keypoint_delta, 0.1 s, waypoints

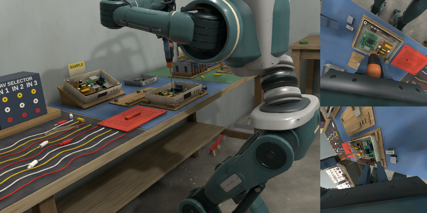R 136 258 1363, -41 75 -53, 46 67 59, 20. L 22 197 1260, 1 100 0, -39 0 -92, 29. Base. Camera 376, -3 31 95, 100 8 0

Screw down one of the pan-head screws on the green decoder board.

R500500499500501502500501502 L501499501524500526473501474 B500500500
